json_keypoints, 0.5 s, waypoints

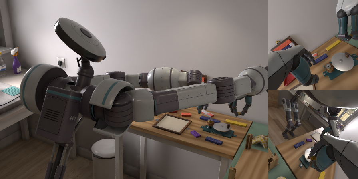R 799 -562 155, 1 1 -100, -33 94 0, 13, tips 22 41 153, 34 72 154, 8 77 154. L 789 -346 128, -1 1 -100, -100 3 1, 43, tips 22 -26 153, 33 -90 154, 9 -89 154. Base. Camera -929 -847 1015, 80 45 -40, 49 -87 1
{"right": {"points": [798.7, -562.5, 274.9, 804.8, -577.3, 154.8, 793.9, -546.1, 154.9], "thumb": [21.6, 41.3, 152.9], "index": [34.3, 72.5, 154.5], "middle": [8.2, 77.0, 154.4]}, "left": {"points": [789.5, -346.9, 248.2, 757.3, -345.0, 128.4, 820.4, -346.9, 128.0], "thumb": [21.7, -26.1, 153.5], "index": [33.5, -89.9, 154.5], "middle": [9.3, -89.4, 154.4]}, "base": [0.0, 0.0, 0.000]}

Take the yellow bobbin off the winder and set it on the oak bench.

{"right": {"points": [798.7, -562.7, 274.9, 802.7, -571.6, 154.9, 796.0, -552.7, 154.9], "thumb": [21.3, 57.0, 148.1], "index": [32.8, 66.5, 152.5], "middle": [8.1, 67.8, 150.6]}, "left": {"points": [789.1, -394.8, 221.4, 756.9, -393.6, 101.5, 820.3, -395.9, 101.2], "thumb": [21.8, -25.7, 153.5], "index": [34.0, -89.9, 154.6], "middle": [9.1, -89.1, 154.0]}, "base": [-0.1, 0.0, 0.000]}
